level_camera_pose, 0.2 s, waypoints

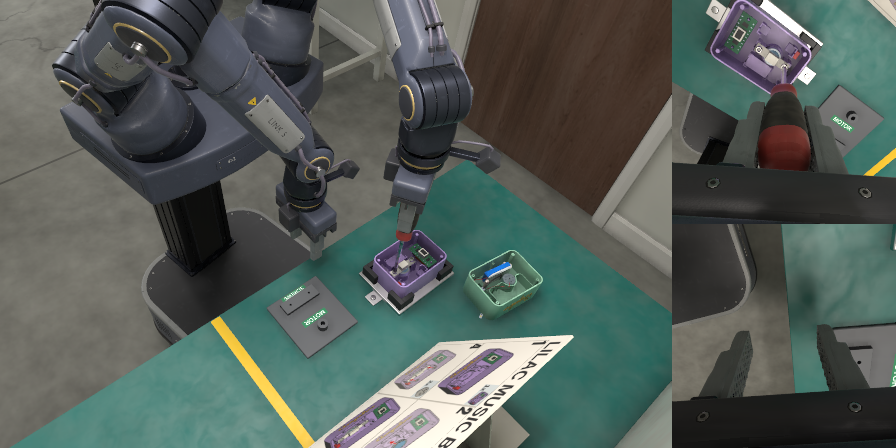R -25 774 578, 0 100 0, 63 0 -78, 50. L 135 623 521, 0 100 0, -34 0 -94, 29. Base. Camera 1624, 3 78 63, 100 -4 0
R494694395500600500563500422050 L534656380500600500466500406029 B500500500

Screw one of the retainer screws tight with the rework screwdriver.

L534656380500600500421500439000
